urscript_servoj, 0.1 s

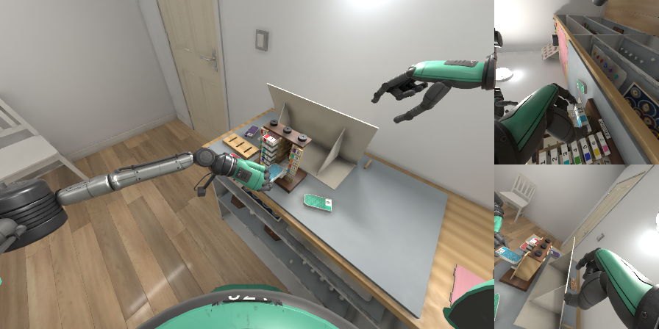R joints 24 102 -17 107 136 -42 -41, 473 -345 341, 28 22 -94, 72 60 35, 35, tips 15 12 124, 15 81 125, 7 44 74, -10 40 66, -21 39 60. L joints 59 40 -79 103 104 -35 -112, 439 -56 101, 57 -52 -64, 67 74 0, 27, tips 15 -17 124, 16 -75 125, 6 -45 63, -10 -43 56, -22 -42 51. Torso joints 337. Base. Head 0 45. Camera 99 0 544, 68 0 -74, 0 -100 0
servoj([0.4221, 1.7819, -0.2895, 1.8688, 2.3690, -0.7398, -0.7230]) # right
rq_move(162) # right
set_thumb([0.015, 0.012, 0.124]) # right
set_index([0.015, 0.081, 0.125]) # right
set_middle([0.007, 0.044, 0.074]) # right
set_ring([-0.010, 0.040, 0.066]) # right
set_little([-0.021, 0.039, 0.060]) # right
servoj([1.0329, 0.7044, -1.3847, 1.7928, 1.8129, -0.6060, -1.9601]) # left
rq_move(182) # left
set_thumb([0.015, -0.017, 0.124]) # left
set_index([0.016, -0.075, 0.125]) # left
set_middle([0.006, -0.045, 0.063]) # left
set_ring([-0.010, -0.043, 0.056]) # left
set_little([-0.022, -0.042, 0.051]) # left
set_torso([0.337])
set_base([0.000, 0.000, 0.0000])
set_head([0.0006, 0.7853])

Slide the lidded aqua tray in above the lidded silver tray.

servoj([0.4216, 1.7811, -0.2892, 1.8677, 2.3688, -0.7405, -0.7236]) # right
rq_move(161) # right
set_index([0.015, 0.082, 0.125]) # right
set_ring([-0.010, 0.040, 0.065]) # right
servoj([1.0390, 0.6779, -1.3830, 1.7662, 1.8115, -0.6113, -1.9578]) # left
rq_move(222) # left
set_thumb([0.017, -0.038, 0.120]) # left
set_index([0.017, -0.054, 0.120]) # left
set_little([-0.021, -0.042, 0.051]) # left
